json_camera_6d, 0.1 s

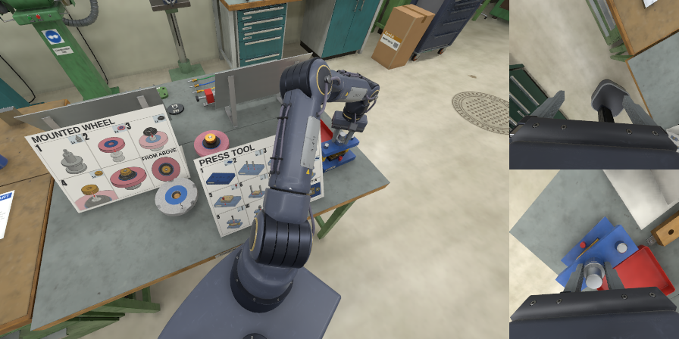R 343 -119 846, 0 58 81, -97 -19 13, 38. L -602 408 216, 0 58 82, 23 -79 56, 110. Base. Head -52 55. Camera 739, 0 -58 -82
{"right": {"position": [0.343, -0.119, 0.846], "rotation": [-0.227, 0.793, -0.566, -0.974, -0.186, 0.130], "gripper": 0.038}, "left": {"position": [-0.602, 0.408, 0.216], "rotation": [-0.974, -0.188, 0.129, 0.228, -0.795, 0.562], "gripper": 0.110}, "base": [0.000, 0.000, 0.000], "head": [-0.902, 0.954]}

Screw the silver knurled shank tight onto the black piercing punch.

{"right": {"position": [0.344, -0.119, 0.847], "rotation": [-0.239, 0.790, -0.565, -0.971, -0.194, 0.139], "gripper": 0.000}, "left": {"position": [-0.602, 0.408, 0.216], "rotation": [-0.974, -0.188, 0.129, 0.228, -0.795, 0.562], "gripper": 0.110}, "base": [0.000, 0.000, 0.000], "head": [-0.901, 0.954]}
